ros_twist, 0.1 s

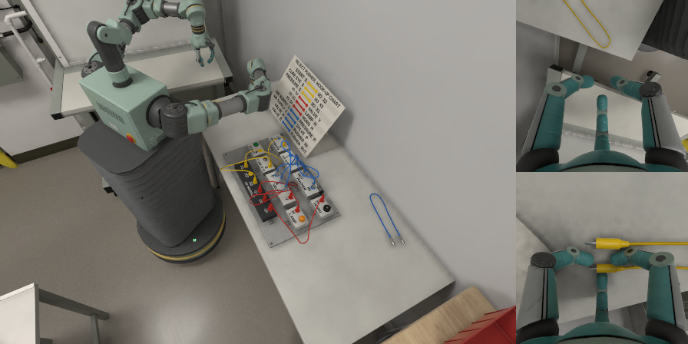R 601 -172 -13, 0 0 -100, -3 100 0, 27, tips 0 -22 132, 19 10 132, -19 11 132. L 483 62 232, 0 0 -100, -95 -33 0, 29, tips 0 23 147, 20 -11 147, -20 -11 147. Base. Camera -372 -865 1044, 47 33 -82, 58 -82 0

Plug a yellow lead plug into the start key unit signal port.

right_twist: {linear: {x: 0.000, y: 0.000, z: 0.000}, angular: {x: 0.00, y: 0.00, z: 0.00}}
right_gripper: {position: 0.020}
right_thumb: {thumb_x: 0.000, thumb_y: 0.000, thumb_z: 0.000}
right_index: {index_x: -0.005, index_y: -0.002, index_z: 0.009}
right_middle: {middle_x: 0.000, middle_y: 0.000, middle_z: 0.000}
left_twist: {linear: {x: 0.000, y: 0.000, z: 0.000}, angular: {x: 0.00, y: 0.00, z: 0.00}}
left_gripper: {position: 0.030}
left_thumb: {thumb_x: 0.000, thumb_y: 0.000, thumb_z: 0.000}
left_index: {index_x: 0.000, index_y: 0.000, index_z: 0.000}
left_middle: {middle_x: 0.000, middle_y: 0.000, middle_z: 0.000}
cmd_vel: {linear: {x: 0.000, y: 0.000}, angular: {z: 0.00}}
